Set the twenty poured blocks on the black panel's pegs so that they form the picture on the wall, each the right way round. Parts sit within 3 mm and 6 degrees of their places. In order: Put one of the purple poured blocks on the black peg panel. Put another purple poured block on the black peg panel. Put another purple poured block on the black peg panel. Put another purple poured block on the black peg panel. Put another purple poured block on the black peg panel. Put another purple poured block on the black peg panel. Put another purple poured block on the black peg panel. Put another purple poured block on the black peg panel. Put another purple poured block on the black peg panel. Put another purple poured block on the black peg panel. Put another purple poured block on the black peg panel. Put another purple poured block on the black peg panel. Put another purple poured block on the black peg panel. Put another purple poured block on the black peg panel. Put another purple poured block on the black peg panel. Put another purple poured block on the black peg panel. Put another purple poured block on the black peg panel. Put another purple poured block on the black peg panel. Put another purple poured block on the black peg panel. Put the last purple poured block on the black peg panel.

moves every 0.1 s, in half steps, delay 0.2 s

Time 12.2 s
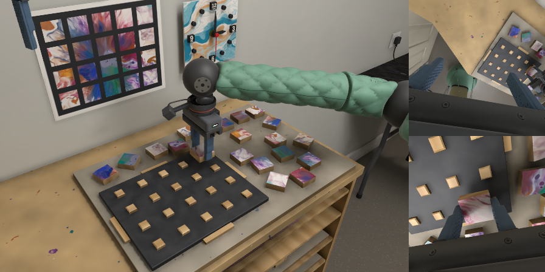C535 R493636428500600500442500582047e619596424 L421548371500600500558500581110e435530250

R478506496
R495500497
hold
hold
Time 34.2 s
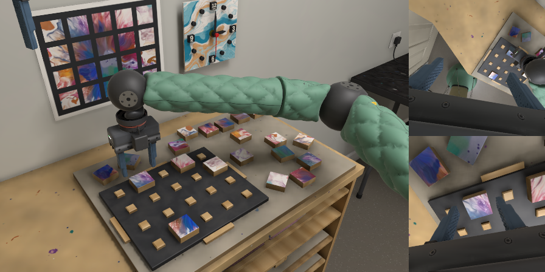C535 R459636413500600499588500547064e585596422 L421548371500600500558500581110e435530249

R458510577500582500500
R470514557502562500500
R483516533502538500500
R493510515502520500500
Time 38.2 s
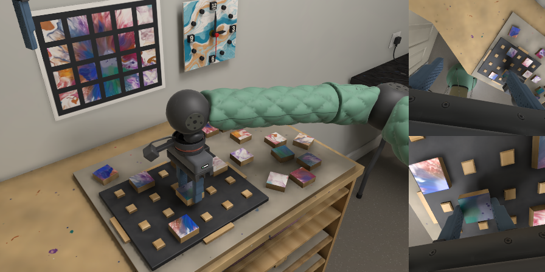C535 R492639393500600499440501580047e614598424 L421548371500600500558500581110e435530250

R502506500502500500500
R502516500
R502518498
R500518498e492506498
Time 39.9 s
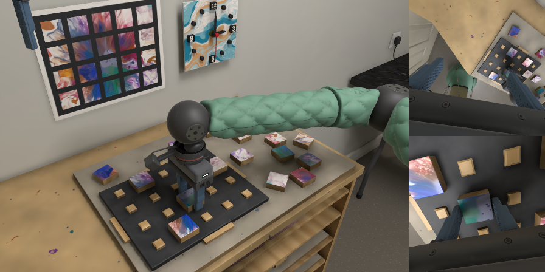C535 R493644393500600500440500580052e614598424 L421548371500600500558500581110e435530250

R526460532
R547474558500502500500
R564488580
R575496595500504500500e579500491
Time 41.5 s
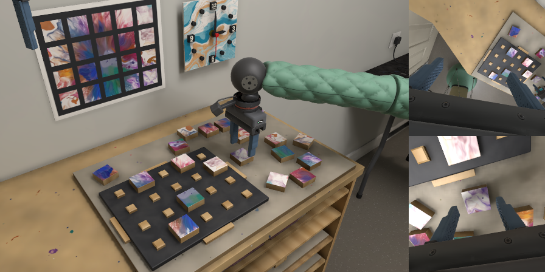C535 R527639438500600500443500582064e652596417 L421548371500600500558500581110e435530249

R502536498
R502540498
R501528496500500500476
R501512496
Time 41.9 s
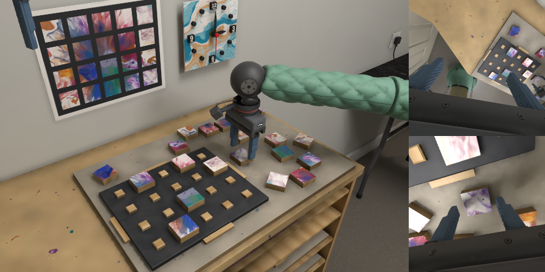C535 R528643438501600500444500583064e652597417 L421548371500600500558500581110e435530250

hold
hold
hold
hold
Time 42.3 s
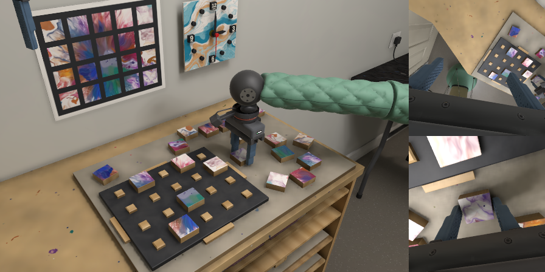C535 R528647438501600500444500583047e652598417 L421548371500600500558500581110e435530249

R500492498
R500474498500500500504
R501452494500496500500
R499440484500484500500
R500444467500466500500e489488504
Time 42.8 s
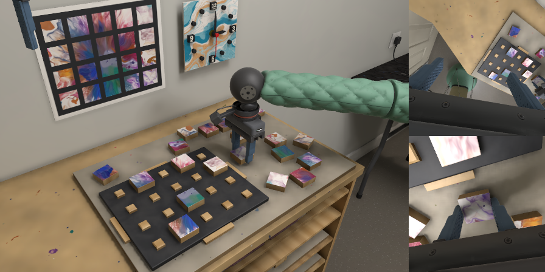C535 R528643438501600500443500582047e652597417 L421548371500600500558500581110e435530249

R499462445500440500500e493490505
R498480426500416500500e493496503
R498494416500404500500e493504503
R499494414500400500500e491502502
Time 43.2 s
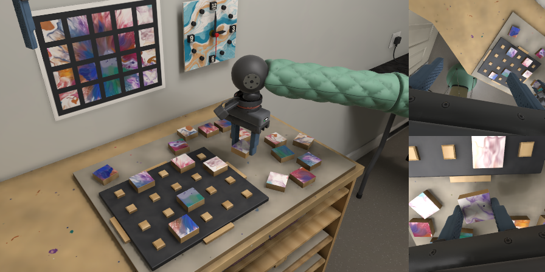C535 R527636429500600501416500554047e652595417 L421548371500600500558500581110e435530249

R499496412500398500500
R499498412498400500500
R500502416498404500500
R499506424500414500500
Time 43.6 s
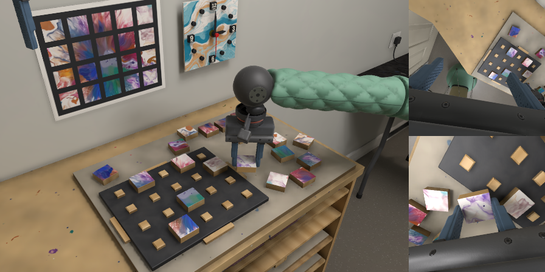C535 R527636412500600501401500487047e652595417 L421548371500600500558500581110e435530250

R499512445500438500500
R499514463500460500500
R502508482498480500500
hold
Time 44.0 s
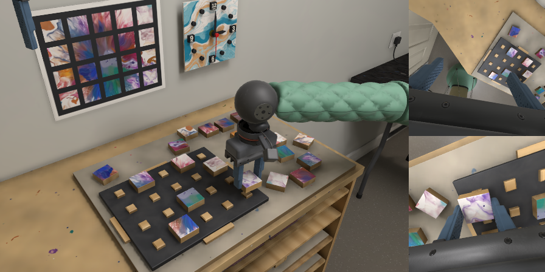C535 R527638400500600501418500443047e651597418 L421548371500600500558500581110e435530250

hold
hold
R499508496
R497518495502500500500e495504503
R498522498e493502503
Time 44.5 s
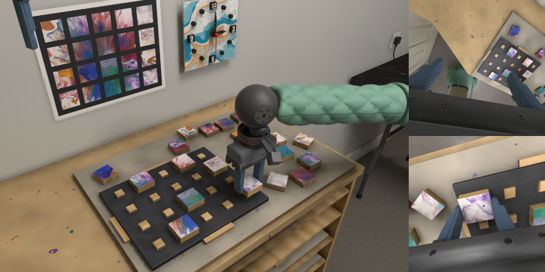C535 R527639400500600500419500441047e651597418 L421548371500600500558500581110e435530250

R500516498
R500514498
R501508496500500502510
R501504496500500500505
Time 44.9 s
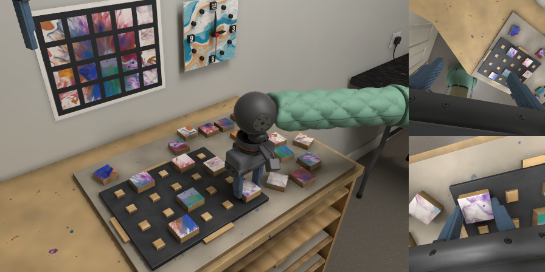C535 R526643399500600501419500441047e651597418 L421548371500600500558500581110e435530250

R501500496500500500500
R498498498
hold
hold
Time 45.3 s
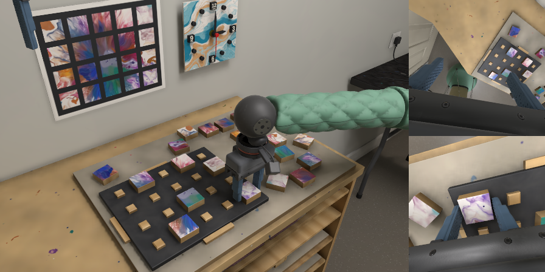C535 R526645399500600500420500441052e651597418 L421548371500600500558500581110e435530250

hold
R501476496
R504456501500500500512
R513448517500502500500
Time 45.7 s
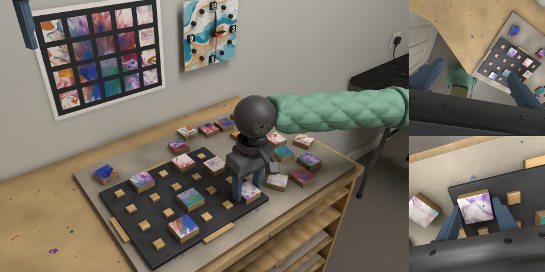C535 R526645399500600500419500441052e651597418 L421548371500600500558500581110e435530250

R529456538500504500500
R553474570500510500500
R574488597500512500500
R587496615500514500500
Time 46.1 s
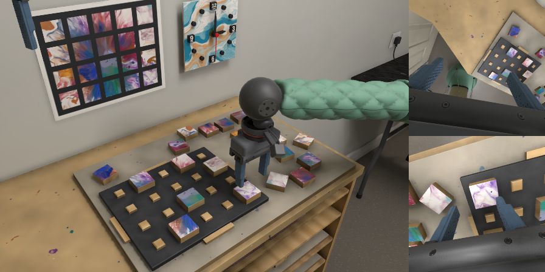C535 R532636407500600500418500443064e657596416 L421548371500600500559500581110e435530250

R587500617500514500500
R582504612500516500500
R572508598502514498500
R551512569502508498500
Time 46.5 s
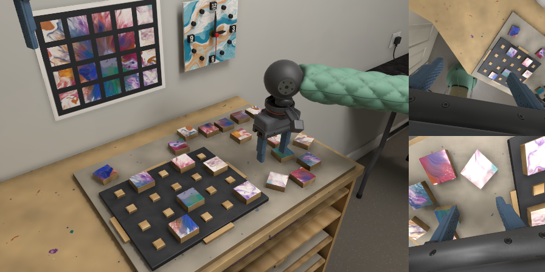C535 R549636431499600499412499452064e673595408 L421548371500600500558500581110e435530250

R534516546502506498500
R516512522
hold
hold
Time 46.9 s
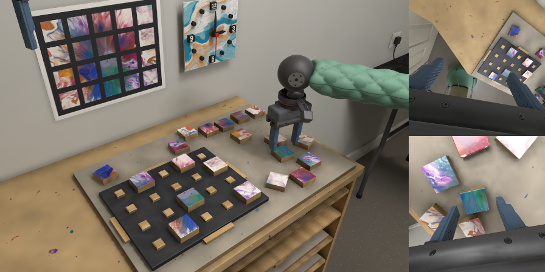C535 R557639442500600500410500456064e678595406 L421548371500600500558500581110e435530249

hold
R501514496
R501534496500498502500
R501538496
R500526498500500500476
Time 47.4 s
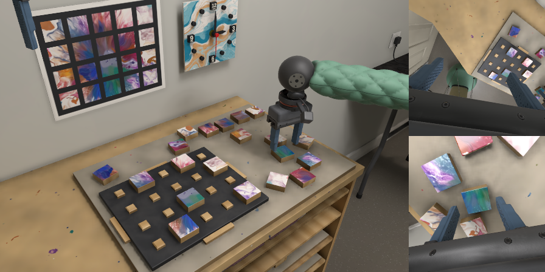C535 R557642442500600500410500456064e679595405 L421548371500600500558500581110e435530250

R500512498
hold
hold
hold
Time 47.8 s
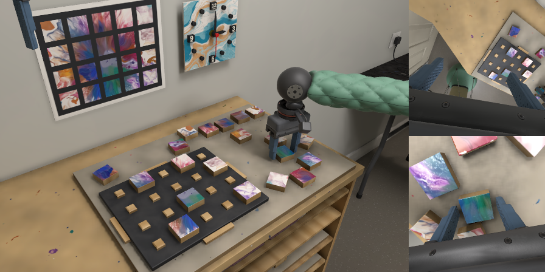C535 R557647442500600500410500456052e679595405 L421548371500600500558500581110e435530250

hold
R500492498
R500474498500500500504
R499452496500502500500
R491440486500516500500
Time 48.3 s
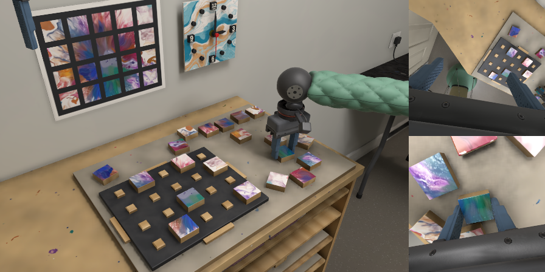C535 R557647442500600500410500456047e679595405 L421548371500600500558500581110e435530250

R479444471500532500500
R461462451500560500500
R445480438500582500500e452498527 Le507508524
R440492431500592500500
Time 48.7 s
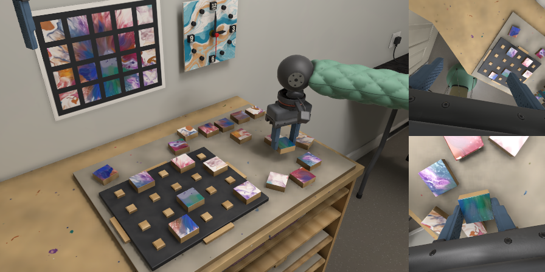C535 R555637440500600500406500466047e677595406 L421548371500600500558500581110e435530249

R439492429500594500500
R439498427500596500500
R439496427500596500500
R439496429500596500500
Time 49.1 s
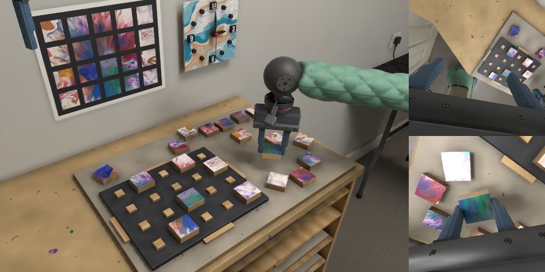C535 R542635425500600500406500533047e666595412 L421548371500600500558500581110e435530250

R441496429500594500500
R440498431500594500500e429502527
R440496431500592500500e427498526
R441496429500594500500e422500523
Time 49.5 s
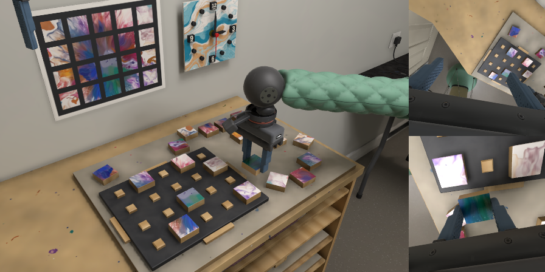C535 R530635411500600501447500585047e653596417 L421548371500600500558500581110e435530250

R441496429500594502500e420504521
R441496429500594502500e419504518
R439496429500596500500e413502519
R442500431498590500500
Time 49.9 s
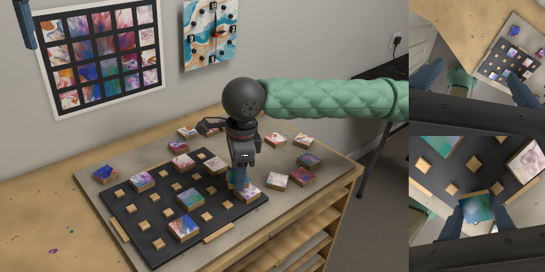C535 R517635398500600501510499599047e638595421 L421548371500600500558500581110e435530250

R446504436500586500500
R452508444500576502500
R467512459500554502500
R482510476500532500500
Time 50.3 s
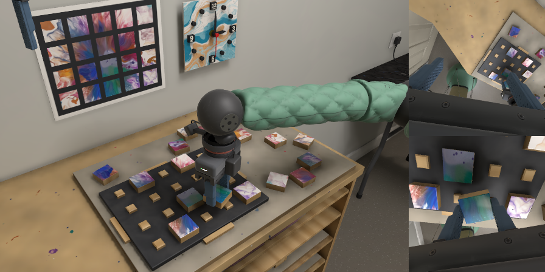C535 R507636386501600500561499579047e625595423 L421548371500600500558500581110e435530250

R494504489500514500500
R499498496
hold
hold
